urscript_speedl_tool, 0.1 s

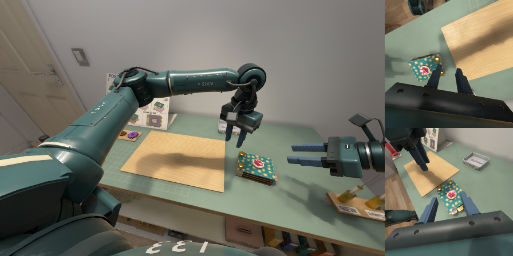R 313 294 270, -61 56 56, 68 0 74, 54. L 143 296 333, 0 100 0, -67 0 74, 34. Base. Head 29 36. Camera 456, 0 59 81, 100 0 0

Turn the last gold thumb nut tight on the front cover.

halt
